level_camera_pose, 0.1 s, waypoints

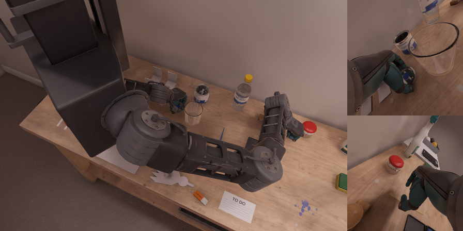R 493 935 501, 1 100 -1, 93 -1 -35, 17, tips 16 23 107, 17 67 108, 6 43 75, -10 40 66. L 24 965 673, 1 100 2, -63 2 -78, 63, tips 17 -10 124, 21 -88 125, 4 -88 125, -12 -83 122. Base. Camera 979, 0 84 54, 100 0 0
R623734375501600499593499465017t500500500i500500500m500500500r500500500 L506741418501600502437502422063t500500500i500500500m500500500r500500500 B500500500

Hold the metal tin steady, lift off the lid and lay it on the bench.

R623734375501600499593499465011t500503499i500497499m500500499r500500499 L506741418501600501436502423048t500489499i500507500m500504500
